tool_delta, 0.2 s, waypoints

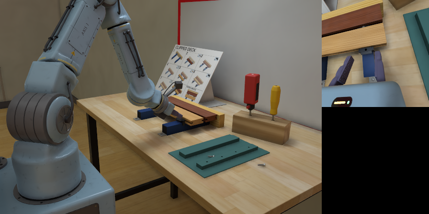R 63 355 1005, 68 59 44, 54 0 -84, 54. Base. Camera 431, 0 31 95, 100 0 0

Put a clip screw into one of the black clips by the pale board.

R500502500499499501500 B500500500
